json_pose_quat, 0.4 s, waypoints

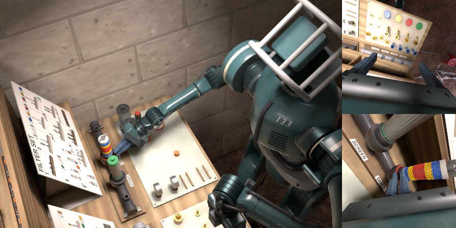R 509 -402 91, 86 1 -50, 49 -24 84, 7. L 406 199 413, 0 0 -100, 0 100 0, 110. Base. Camera 721 586 1530, -27 -57 -78, -88 48 -5
{"right": {"position": [0.509, -0.402, 0.091], "rotation": [0.303, 0.680, 0.539, 0.395], "gripper": 0.007}, "left": {"position": [0.406, 0.199, 0.413], "rotation": [0.000, 0.000, 1.000, 0.000], "gripper": 0.110}, "base": [0.000, 0.000, 0.000]}

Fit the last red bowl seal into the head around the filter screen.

{"right": {"position": [0.487, -0.401, 0.113], "gripper": 0.011}}
